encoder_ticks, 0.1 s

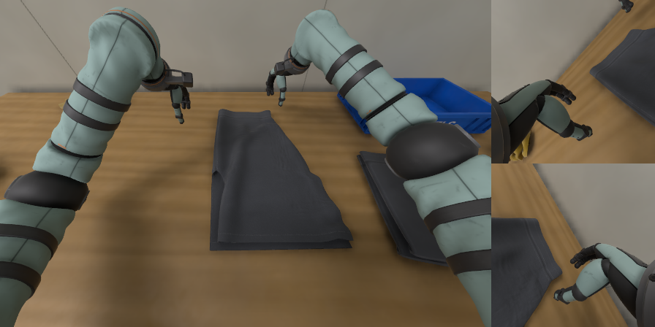R joints 105 34 -42 51 87 -89 38, 775 -92 100, 0 0 -100, 92 38 0, 56, tips 13 5 104, 18 74 105, 4 74 105. L joints 86 41 -21 92 89 -134 89, 676 170 110, 0 0 -100, -100 -3 0, 56, tips 13 -5 104, 17 -73 105, 4 -74 105. Torso joints 81. Base. Head 0 28. Camera 280 0 361, 65 0 -76, 0 -100 0
3245,2439,1565,2628,3038,1034,2476,56,13,5,104,18,74,105,4,74,105,3025,2516,1807,3100,3057,528,3063,56,13,-5,104,17,-73,105,4,-74,105,81,0,0,2048,2049,2366

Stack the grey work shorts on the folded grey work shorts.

3253,2417,1561,2590,3026,1049,2457,56,13,5,104,18,74,105,4,74,105,3052,2464,1813,2993,2960,639,2900,56,13,-5,104,17,-74,105,4,-73,105,81,0,0,2048,2049,2366
